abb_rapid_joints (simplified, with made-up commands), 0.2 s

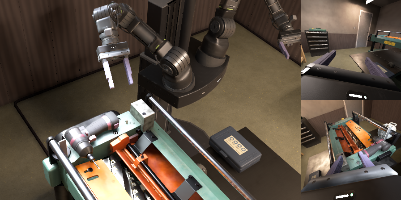R joints 1 -63 -32 98 148 -69 -26, 120 -627 298, 71 -39 -59, -48 -88 0, 60. L joints -15 -8 -60 135 74 65 29, 455 276 128, 76 -63 -14, -65 -75 -15, 110. Torso joints 579. Camera 858 -1438 1269, -43 58 -69, 76 64 7
T_ROB_R: MoveAbsJ [0.9,-62.8,-32.1,97.7,148.1,-68.5,-26.0], v10, fine, tool0;
T_ROB_R: g_MoveTo 60.0;
T_ROB_L: MoveAbsJ [-14.9,-8.3,-59.8,134.9,74.5,65.3,28.8], v10, fine, tool0;
T_ROB_L: g_MoveTo 110.0;
Set_torso [579.2];

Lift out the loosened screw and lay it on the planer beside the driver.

Stop;
